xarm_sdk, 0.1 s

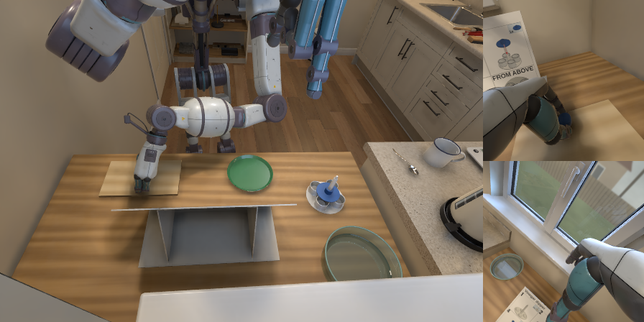R 766 5 601, 0 0 -100, 100 0 0, 83, tips 21 -14 152, 22 125 154, 9 55 93. L 496 -324 35, -6 -33 -94, -99 16 0, 12, tips 21 -35 153, 24 -80 155, 9 -54 90. Base. Camera 1060 -165 761, -61 23 -76, 28 96 6
right.set_servo_cartesian([766.3, 5.2, 600.6, -179.8, -0.1, 90.0])
right.set_gripper_position(596)
right.move_thumb(21.4, -13.8, 151.9)
right.move_index(22.0, 125.5, 154.1)
right.move_middle(8.5, 54.6, 93.3)
left.set_servo_cartesian([495.8, -324.3, 35.0, 179.8, -19.7, -99.2])
left.set_gripper_position(84)
left.move_thumb(21.3, -34.6, 153.1)
left.move_index(24.1, -79.8, 154.9)
left.move_middle(9.0, -53.9, 89.6)
base.move(0.0, 0.0, 0.0)

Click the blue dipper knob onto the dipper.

right.set_servo_cartesian([766.0, 4.4, 601.5, -179.9, -0.1, 90.0])
right.move_thumb(21.2, -13.5, 151.9)
right.move_index(21.8, 129.6, 152.5)
right.move_middle(8.3, 54.8, 92.8)
left.set_servo_cartesian([495.3, -325.2, 33.3, 179.7, -19.7, -99.2])
left.set_gripper_position(0)
left.move_thumb(24.3, -63.6, 143.1)
left.move_index(28.1, -49.8, 143.9)
left.move_middle(9.0, -53.9, 85.6)
